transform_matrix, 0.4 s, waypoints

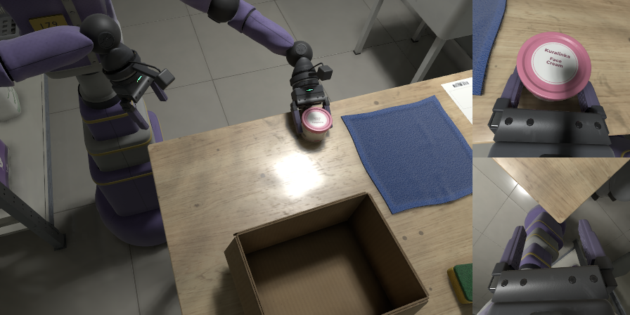R 289 135 133, 22 27 -94, 78 -63 0, 68. L 347 489 20, 90 -8 -42, -9 -100 0, 62. Camera 775 156 707, -49 16 -85, 29 96 2
right matrix: 0.593 0.776 0.216 0.289 0.727 -0.631 0.271 0.135 0.346 -0.004 -0.938 0.133; gripper: 0.068
left matrix: 0.418 -0.086 0.904 0.347 -0.034 -0.996 -0.079 0.489 0.908 0.002 -0.419 0.020; gripper: 0.062

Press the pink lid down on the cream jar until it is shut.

right matrix: 0.593 0.776 0.216 0.289 0.727 -0.631 0.271 0.136 0.346 -0.004 -0.938 0.133
left matrix: 0.423 -0.086 0.902 0.347 -0.040 -0.996 -0.076 0.489 0.905 -0.004 -0.424 0.019; gripper: 0.068
